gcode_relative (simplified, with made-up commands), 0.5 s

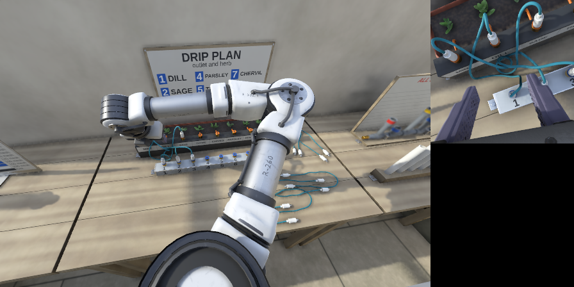R 680 138 173, 49 -7 -87, -16 -99 -1, 56. Base. Head -9 46. Camera 249 -12 575, 68 -11 -72, -15 -99 0

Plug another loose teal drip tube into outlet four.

G91 G1 X-80.9 Y-103.4 Z3.1 A4.3 B24.9 C-15.9 S58.1
